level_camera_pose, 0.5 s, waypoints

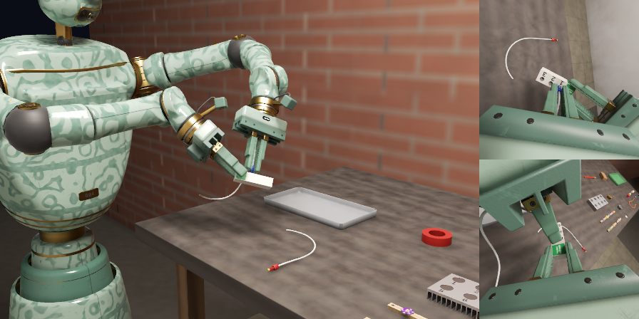R -5 289 1043, 72 65 -24, 18 -50 -85, 24. L 24 279 1059, -20 80 -56, -87 -40 -27, 9. Camera 436, 0 24 97, 100 1 0
R499572511572565476518450415024 L506570515480580444413460473009

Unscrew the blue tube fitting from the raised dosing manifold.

R499572511572565476517450415000 L506569515481580444502443418000
